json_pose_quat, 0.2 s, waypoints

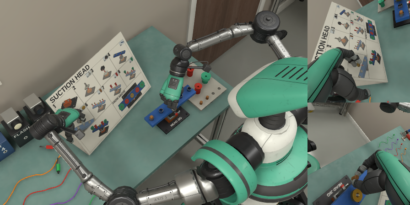R 383 63 989, -5 3 -100, -43 90 5, 1, tips 15 36 125, 16 58 126, 7 45 63, -10 43 56, -22 42 51. L 520 419 1051, 1 0 -100, -51 86 0, 65, tips 15 -7 125, 24 -87 126, 7 -87 125, -10 -41 66, -21 -39 59. Base. Camera -102 610 2099, 41 -37 -83, -68 -74 -1
{"right": {"position": [0.383, 0.063, 0.989], "rotation": [0.019, 0.220, -0.975, -0.019], "gripper": 0.001, "thumb": [0.015, 0.036, 0.125], "index": [0.016, 0.058, 0.126], "middle": [0.007, 0.045, 0.063], "ring": [-0.010, 0.043, 0.056], "little": [-0.022, 0.042, 0.051]}, "left": {"position": [0.520, 0.419, 1.051], "rotation": [0.003, -0.265, 0.964, -0.001], "gripper": 0.065, "thumb": [0.015, -0.007, 0.125], "index": [0.024, -0.087, 0.126], "middle": [0.007, -0.087, 0.125], "ring": [-0.010, -0.041, 0.066], "little": [-0.021, -0.039, 0.059]}, "base": [0.000, 0.000, 0.000]}

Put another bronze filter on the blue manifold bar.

{"right": {"position": [0.410, 0.091, 0.998], "rotation": [0.013, 0.194, -0.981, -0.026], "gripper": 0.000, "thumb": [0.016, 0.048, 0.121], "index": [0.018, 0.047, 0.122], "ring": [-0.010, 0.042, 0.056], "little": [-0.021, 0.041, 0.051]}, "left": {"middle": [0.007, -0.086, 0.125]}}
